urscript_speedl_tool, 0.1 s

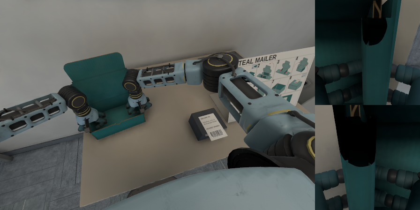R -95 564 369, 2 100 2, -92 2 -40, 6, tips 19 -12 107, 19 11 106, -19 11 106, -19 -11 106. L -305 562 275, -3 100 -2, -92 -4 -39, 5, tips 19 11 107, 19 -10 108, -19 -10 108, -19 11 107. Base. Head -20 54. Camera 568, 0 81 58, 100 0 0

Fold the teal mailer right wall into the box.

speedl(in_tool([-0.002, -0.014, -0.048, -0.14, 0.00, 0.00]), a=5) # right
rq_move(255) # right
set_thumb([0.000, 0.019, -0.014]) # right
set_index([0.000, -0.015, -0.010]) # right
set_middle([0.000, -0.015, -0.010]) # right
set_ring([0.000, 0.010, -0.005]) # right
speedl(in_tool([-0.009, -0.023, -0.028, 0.10, 0.00, 0.00]), a=5) # left
rq_move(255) # left
set_thumb([0.000, -0.010, -0.010]) # left
set_index([0.000, 0.010, -0.010]) # left
set_middle([0.000, 0.010, -0.010]) # left
set_ring([0.000, -0.015, -0.010]) # left
set_base([0.000, 0.000, 0.00])
set_head([0.00, 0.00])
